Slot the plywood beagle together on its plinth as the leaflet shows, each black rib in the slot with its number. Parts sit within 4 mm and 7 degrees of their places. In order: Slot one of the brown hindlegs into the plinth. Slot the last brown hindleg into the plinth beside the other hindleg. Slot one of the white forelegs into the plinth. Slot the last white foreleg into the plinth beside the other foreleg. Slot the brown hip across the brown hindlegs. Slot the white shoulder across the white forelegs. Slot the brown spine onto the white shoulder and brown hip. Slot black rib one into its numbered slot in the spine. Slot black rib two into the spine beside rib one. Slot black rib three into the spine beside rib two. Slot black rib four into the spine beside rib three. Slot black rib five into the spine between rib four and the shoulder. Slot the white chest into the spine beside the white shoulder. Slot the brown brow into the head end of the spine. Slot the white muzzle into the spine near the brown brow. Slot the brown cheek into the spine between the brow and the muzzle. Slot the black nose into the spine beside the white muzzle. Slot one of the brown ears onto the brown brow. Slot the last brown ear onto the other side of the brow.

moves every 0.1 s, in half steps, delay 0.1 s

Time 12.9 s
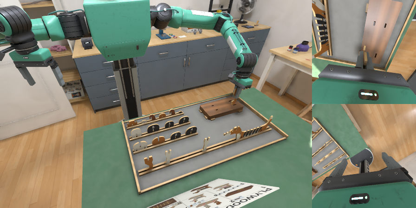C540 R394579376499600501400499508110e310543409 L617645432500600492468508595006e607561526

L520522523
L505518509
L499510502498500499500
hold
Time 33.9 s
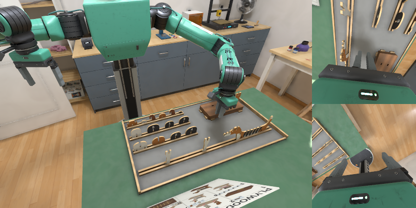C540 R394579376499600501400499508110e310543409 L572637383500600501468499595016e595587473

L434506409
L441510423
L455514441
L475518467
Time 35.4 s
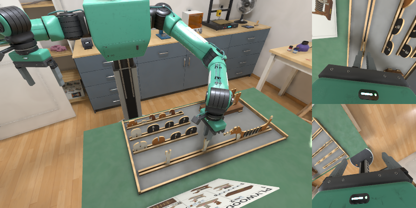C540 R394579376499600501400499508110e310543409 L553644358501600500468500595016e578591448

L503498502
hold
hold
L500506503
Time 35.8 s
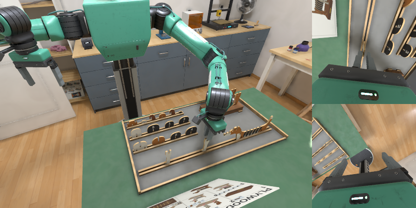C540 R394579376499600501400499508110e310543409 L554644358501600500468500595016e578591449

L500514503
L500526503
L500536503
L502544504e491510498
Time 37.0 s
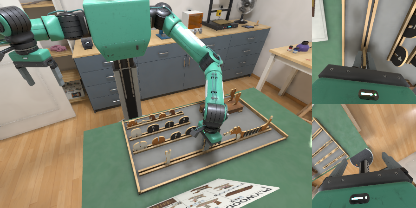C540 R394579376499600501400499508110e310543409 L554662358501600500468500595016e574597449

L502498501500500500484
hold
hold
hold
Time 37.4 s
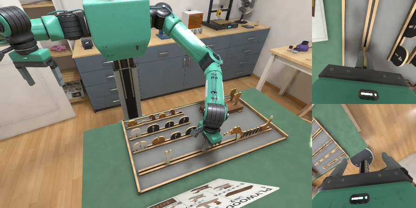C540 R394579376499600501400499508110e310543409 L554662358501600500468500595006e574597449

hold
hold
hold
L500484503
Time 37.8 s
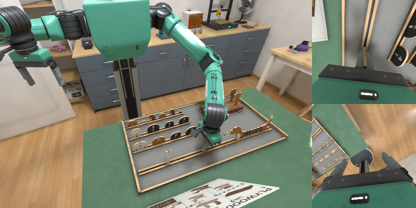C540 R394579376499600501400499508110e310543409 L554662358501600500468500595006e574597449

L499468504
L504458514
L512456527
L527460552499500502500
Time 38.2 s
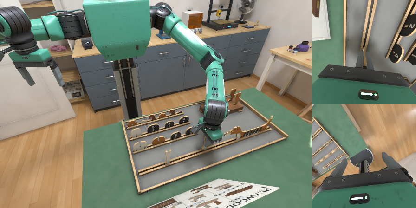C540 R394579376499600501400499508110e310543409 L554657359501600500468500595006e576595450

L541468581497500500500
L551478599496500502500
L554482606
L555486608496500502500
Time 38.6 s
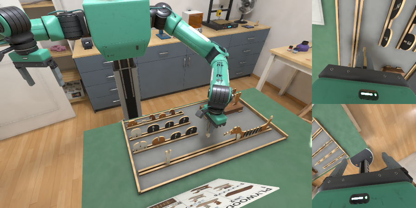C540 R394579376499600501400499508110e310543409 L562650375501600498468502595006e588593466

L555490608496500502500e554468612
L555492608496500502500
L554492606496500502500
L554496606496500502500
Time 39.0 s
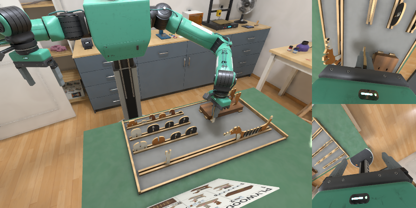C540 R394579376499600501400499508110e310543409 L575648398500600494468505595006e600587491

L553500603496500502500
L546502590
L536506574
L522516546500500500500
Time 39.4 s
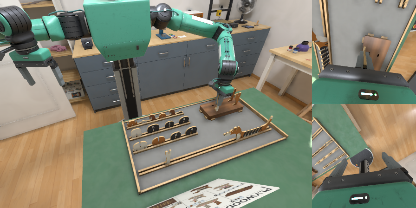C540 R394579376499600501400499508110e310543409 L586647420498600491468508594006e606574514

L509520520
L504516508
L499510504
L499504502
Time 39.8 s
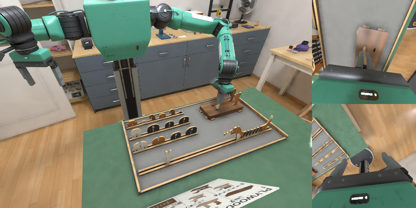C540 R394579376499600501400499508110e310543409 L590652426498600492468507594006e606571519

hold
L499498502
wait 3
L497498500
hold
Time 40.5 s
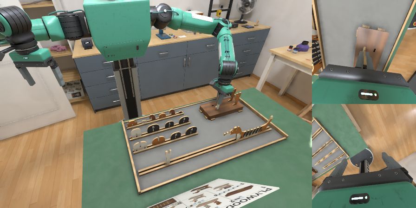C540 R394579376499600501400499508110e310543409 L590652426498600491468508594006e606571519

hold
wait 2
L499500502497500500500
L499502502
L498504503500500500500
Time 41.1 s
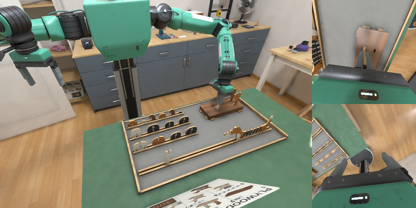C540 R394579376499600501400499508110e310543409 L589652426498600491468508594006e606571520

L499504504
L501502506
L502500507
L502500507
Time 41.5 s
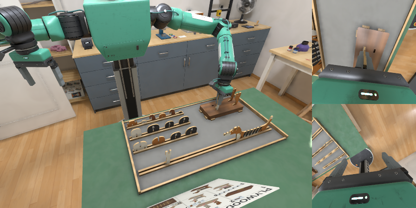C540 R394579376499600501400499508110e310543409 L589653426498600490468508594006e606571520

L502500507503500500500
L501502506507500498500
L500506503510500497500
L500508500512500497500
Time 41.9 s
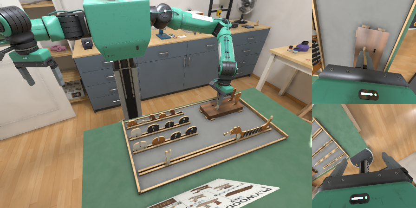C540 R394579376499600501400499508110e310543409 L590653426498600491468508594006e606571520

L498508499512500497500
L498510499510500497500
L498510499507500498500
L497508500
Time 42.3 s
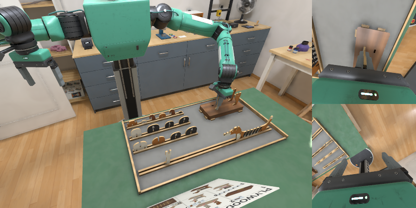C540 R394579376499600501400499508110e310543409 L589655425500600499468501595006e605575515

L499506502
L499504502
L499502502
hold
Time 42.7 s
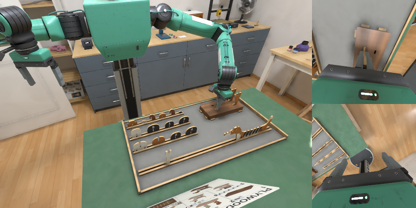C540 R394579376499600501400499508110e310543409 L589657425501600500468500595006e605577514

hold
L499500502500500500510
hold
hold
hold
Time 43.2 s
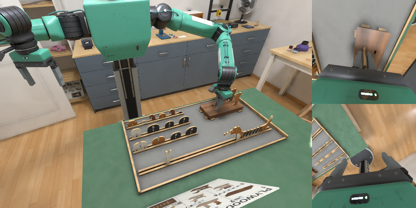C540 R394579376499600501400499508110e310543409 L589657425500600501468500595016e605577514

L499494502
L499480502
L499460502
L499438502
L498424503
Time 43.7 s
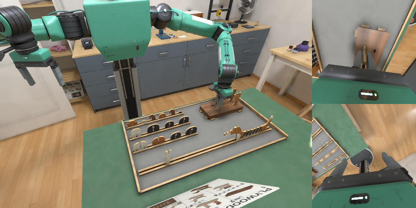C540 R394579376499600501400499508110e310543409 L589653425501600500468500595016e605575514

L496428499
L491442495
L475448477
L455452457
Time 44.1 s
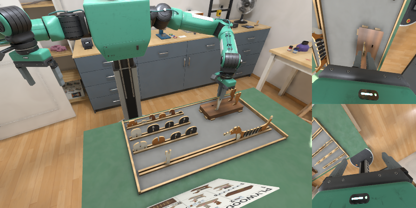C540 R394579376499600501400499508110e310543409 L588638424501600500468500595016e606571515

L434456435e492534420
L421460422
L416470416
L413480413
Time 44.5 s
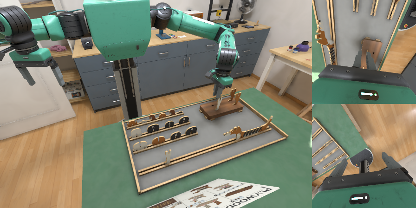C540 R395579376499600501400499508110e310543409 L575629411501600500468500595016e604577500

L413490413
L410496414
L412500415
L415506414
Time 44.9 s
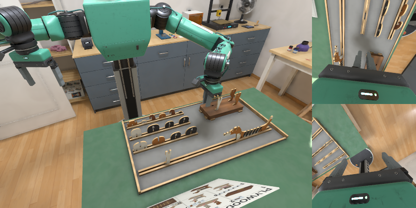C540 R394579376499600501400499508110e310543409 L556626391501600501468499595016e596586474

L415510414
L415514414
L415518414
L416520416
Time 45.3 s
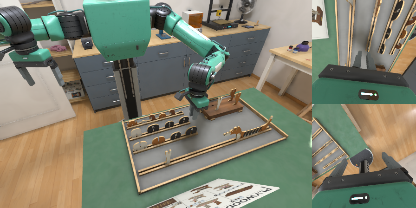C540 R394579376499600501400499508110e310543409 L534629369501600501468499595016e577590447

L415524414
L418528417
L428534427
L442536438
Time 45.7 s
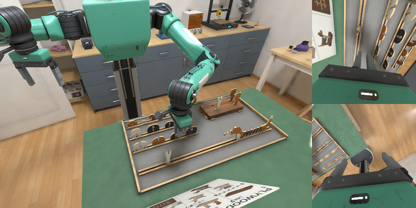C540 R394579376499600501400499508110e310543409 L517634353501600501468499595016e562591434

L466536463
L487534484
L500524497
L503512502
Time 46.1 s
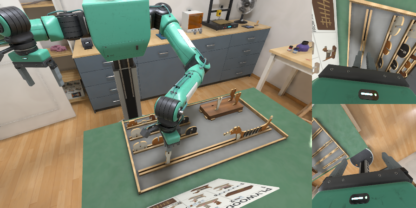C540 R394579376499600501400499508110e310543409 L508642343501600501468500595016e550591427

L503504502
hold
hold
hold
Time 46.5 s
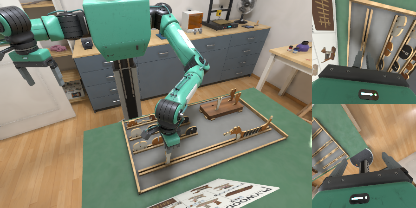C540 R394579376499600501400499508110e310543409 L508644343501600500468500595016e549592427

hold
hold
L503498505
L505498504e504492498
hold
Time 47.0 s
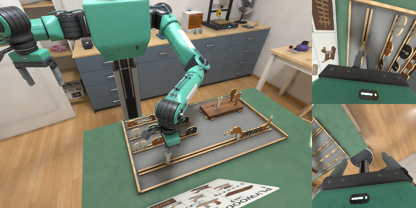C540 R394579376499600501400499508110e310543409 L508644343501600500468500595016e550592427

hold
hold
L500506503
L500514503
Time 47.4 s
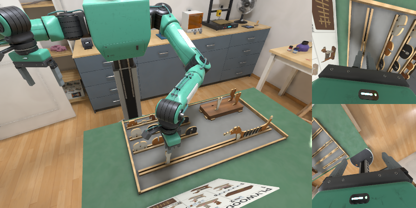C540 R394579376499600501400499508110e310543409 L509644343501600500468500595016e551591427

L502526504
L502536504
L502544504
L502546501
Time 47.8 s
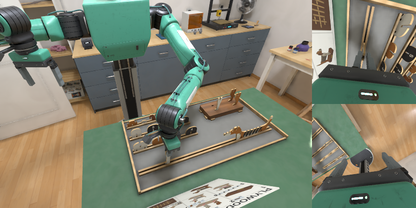C540 R394579376499600501400499508110e310543409 L509651343501600500468500595016e549593428

L502544501
L502538501
L502528504
L500518503
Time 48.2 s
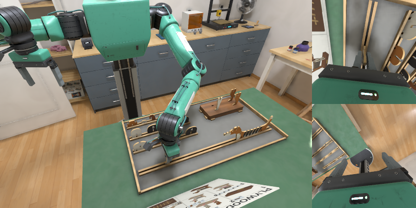C540 R394579376499600501400499508110e310543409 L509660343501600500468500595016e547597428

L500508503
hold
hold
L503496502500500500484
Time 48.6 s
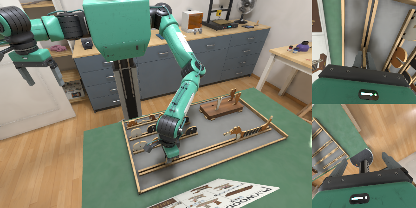C540 R394579376499600501400499508110e310543409 L509663343501600500468500595016e546598429

hold
hold
L500498503
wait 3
L500482503
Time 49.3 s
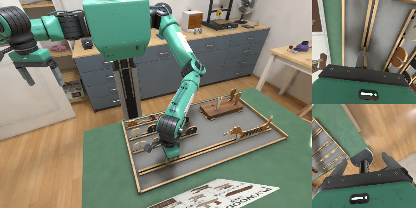C540 R394579376499600501400499508110e310543409 L509662343501600500468500595006e546598429

L501466506
L506452518
L513450536
L526450564499500502500
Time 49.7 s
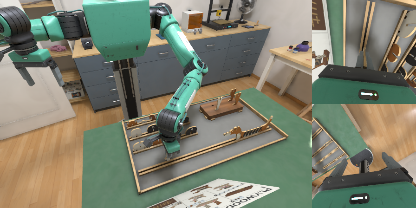C540 R394579376499600501400499508110e310543409 L509655346501600500468501595006e549597429

L539456589
L552462605499500502500
L558468610e589500581
L562476608500500500500
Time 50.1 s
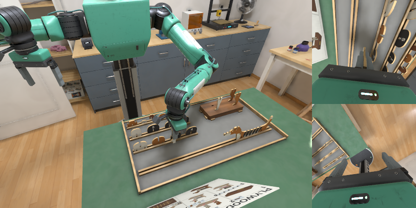C540 R394579376499600501400499508110e310543409 L519646365501600498468502595006e566598442

L568482605499500502500
L573486604499500502500
L574490602499500502500
L577492602497500500500
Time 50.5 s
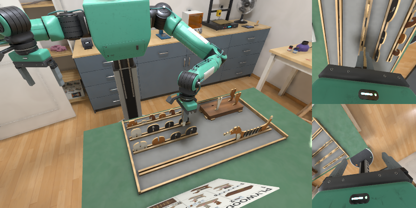C540 R394579376500600501400499508110e310543409 L534642387500600496468504595006e585597463

L578496598
L583500594499500502500
L586502591497500500500
L587504590497500500500
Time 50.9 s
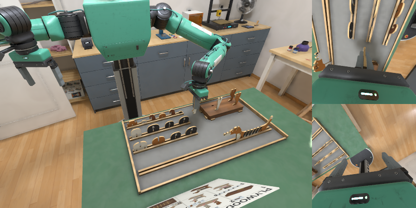C540 R394579376499600501400499508110e310543409 L552641408499600494468506595006e598590489

L588508585497500500500
L591512582
L592516578499500502500
L586522566
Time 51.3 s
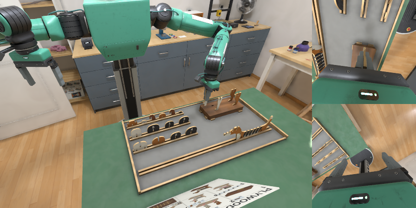C540 R394579376499600501400499508110e310543409 L572644427499600492468507595006e605575514

L573526550497500500500
L548526530
L526524516
L508518506
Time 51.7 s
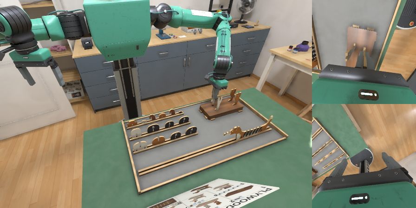C540 R394579376499600501400499508110e310543409 L586650436498600491468508594006e606563527

L500512503
hold
hold
L499498502
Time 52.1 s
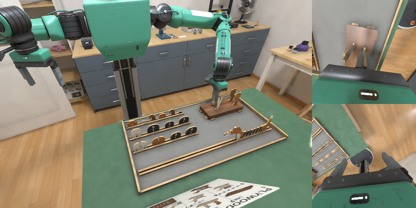C540 R394579376499600501400499508110e310543409 L586652436498600491468508594006e606564526

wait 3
L497498500
L496498499
hold
hold
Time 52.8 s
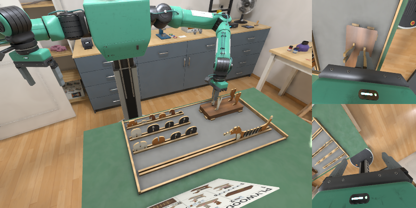C540 R394579376499600501400499508110e310543409 L586652436498600491468508594006e606564526

hold
L499500502
L499504502
L499506502
L499506502
L499506504
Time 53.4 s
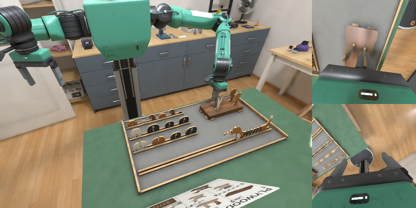C540 R394579376499600501400499508110e310543409 L586653436498600491468508594006e606565526

L501504506
L502500507
L503502510
L501502508501500498500
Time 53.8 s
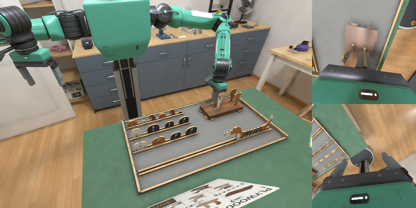C540 R394579376499600501400499508110e310543409 L586654436498600491468508594006e606564526

L499502504506500499500
L499506502510500497500
L497508500510500497500
L498512499511500499500
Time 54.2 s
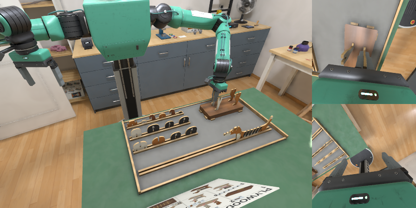C540 R394579376499600501400499508110e310543409 L586654436499600493468506595006e606566525

L498512499511500499500
L498508499507500498500
L498506499
L497506500
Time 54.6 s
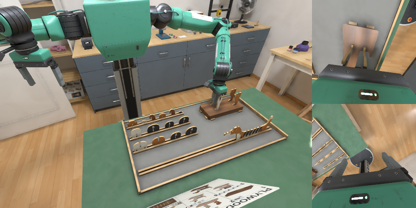C540 R395579376499600501400499508110e310543409 L586657435501600500468500595006e606570521

L499506502
hold
hold
L499500502500500500510
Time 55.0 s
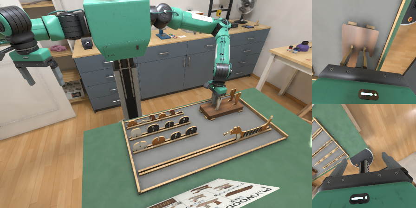C540 R394579376499600501400499508110e310543409 L586658435501600500468500595006e605571521

hold
hold
hold
L499494502
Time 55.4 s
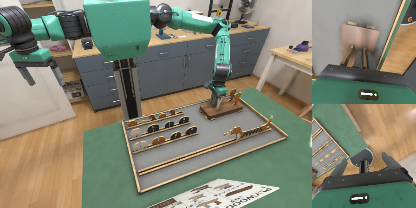C540 R394579376499600501400499508110e310543409 L586658435501600500468500595016e605571521

L499482502
L499466502
L499442502
L499424502
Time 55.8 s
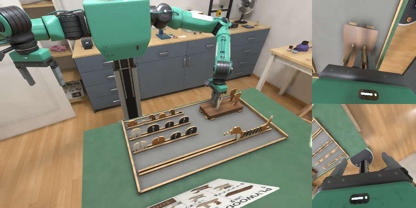C540 R395579376499600501400499508110e310543409 L586651435501600500468500595016e606568522

L497430500
L494448498
L479468488
L460482473e500526462
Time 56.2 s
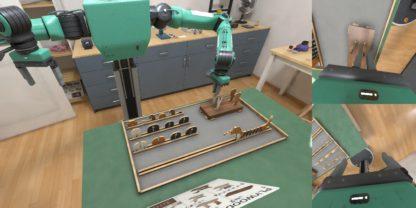C540 R394579376499600501400499508110e310543409 L585640435501600500468500595016e606564523

L439494454e497548439
L419500441e491566419
L407504434e483574405
L405506430e474574395
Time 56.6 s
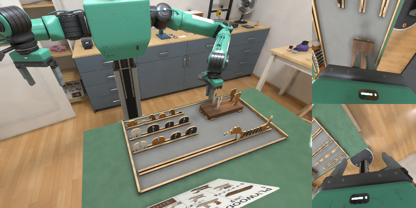C540 R395579376499600501400499508110e310543409 L570639424501600500468500595016e606574512

L402510430e466570394
L402512430500500500500e459562394
L402512430e453556391
L405512430
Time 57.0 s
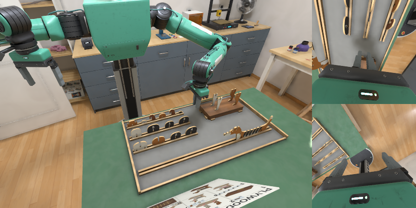C540 R394579376499600501400499508110e310543409 L548641407501600500468500595016e599589489

L404512429
L404512431
L404514431
L405514430
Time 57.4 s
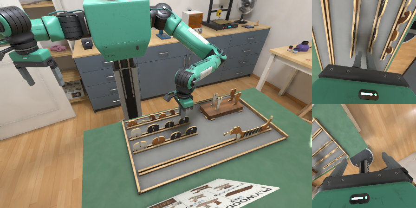C540 R394579376499600501400499508110e310543409 L527645392501600501468500595016e586598467

L405516430
L408518432
L419520441
L435520453
